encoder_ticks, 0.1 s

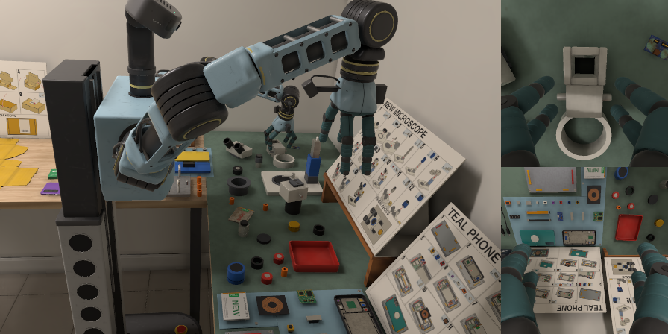R joints 159 43 -140 73 -50 110 105, 442 -357 1227, 0 0 -100, 0 100 0, 112, tips 19 -66 131, 19 66 131, -19 66 131, -19 -66 131. L joints 97 59 -113 70 -95 81 25, 519 493 858, -6 26 -97, 98 22 0, 64, tips 19 40 131, 19 -40 131, -19 -40 131, -19 40 131. Torso joints 647. Base. Camera 169 -1008 1530, 14 88 -46, 99 -12 7
3863,2541,460,2875,1483,3302,3246,112,19,-66,131,19,66,131,-19,66,131,-19,-66,131,3155,2718,759,2847,971,2974,2334,64,19,40,131,19,-40,131,-19,-40,131,-19,40,131,647,0,0,2048

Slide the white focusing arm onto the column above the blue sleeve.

3862,2540,460,2875,1483,3302,3246,112,19,-66,131,19,66,131,-19,66,131,-19,-66,131,3138,2716,757,2840,969,2954,2333,65,19,40,131,19,-41,131,-19,-40,131,-19,40,131,647,0,0,2048
